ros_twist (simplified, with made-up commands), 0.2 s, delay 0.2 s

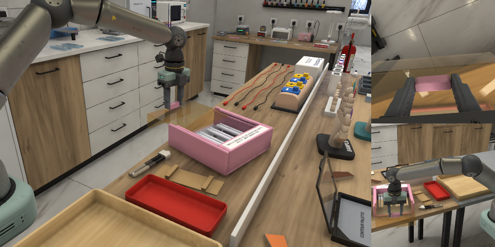R 627 -175 909, 0 0 -100, 96 -27 0, 48. Camera -198 -680 1283, 79 44 -42, 50 -87 3

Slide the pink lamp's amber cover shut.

twist: {linear: {x: -0.050, y: -0.182, z: -0.001}, angular: {x: 0.00, y: 0.00, z: 0.00}}
gripper: {position: 0.037}
